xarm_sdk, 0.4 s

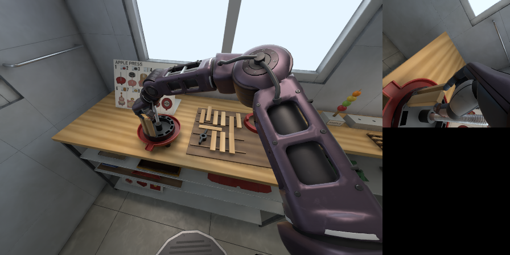R 544 163 181, 24 -7 -97, 27 96 -1, 17, tips 12 19 104, 12 60 105, 6 37 57, -9 36 48, -19 35 44. Base. Camera 133 -4 525, 71 -3 -70, -4 -100 0
arm.set_servo_cartesian([544.1, 163.1, 181.4, -179.7, 14.5, 164.4])
arm.set_gripper_position(177)
arm.move_thumb(12.4, 19.0, 104.4)
arm.move_index(12.4, 59.8, 105.4)
arm.move_middle(5.7, 37.0, 56.9)
arm.move_ring(-8.9, 36.0, 48.4)
arm.move_little(-19.0, 34.9, 43.8)
base.move(0.0, 0.0, 0.0)

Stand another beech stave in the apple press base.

arm.set_servo_cartesian([531.9, 145.4, 198.4, -179.9, 15.6, 164.6])
arm.set_gripper_position(182)
arm.move_thumb(12.6, 19.7, 104.4)
arm.move_index(12.4, 59.3, 105.4)
arm.move_middle(5.7, 37.0, 59.9)
arm.move_ring(-8.9, 35.0, 51.5)
arm.move_little(-18.6, 33.9, 46.2)
base.move(0.2, -0.2, 0.0)
